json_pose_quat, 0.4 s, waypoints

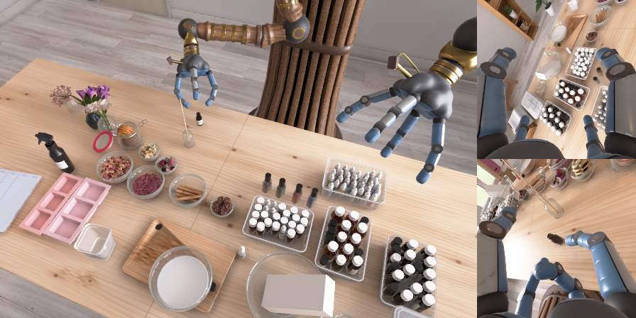R 449 -302 62, 71 41 -57, -50 -29 -82, 65, tips 0 -110 179, 37 0 179, 0 -26 113, -37 0 179. L 691 306 348, 65 -39 -65, -50 -86 1, 195, tips 0 110 179, 110 0 179, 0 -110 179, -110 0 179. Camera 1246 182 921, -56 -22 -80, -36 93 -1
{"right": {"position": [0.449, -0.302, 0.062], "rotation": [0.399, -0.767, 0.444, -0.233], "gripper": 0.065, "thumb": [0.000, -0.110, 0.179], "index": [0.037, 0.000, 0.179], "middle": [0.000, -0.026, 0.113], "ring": [-0.037, 0.000, 0.179]}, "left": {"position": [0.691, 0.306, 0.348], "rotation": [0.115, 0.877, -0.235, 0.403], "gripper": 0.195, "thumb": [0.000, 0.110, 0.179], "index": [0.110, 0.000, 0.179], "middle": [0.000, -0.110, 0.179], "ring": [-0.110, 0.000, 0.179]}}

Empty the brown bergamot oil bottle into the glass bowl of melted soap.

{"right": {"position": [0.475, -0.289, 0.043], "gripper": 0.064, "middle": [0.000, -0.026, 0.114]}}
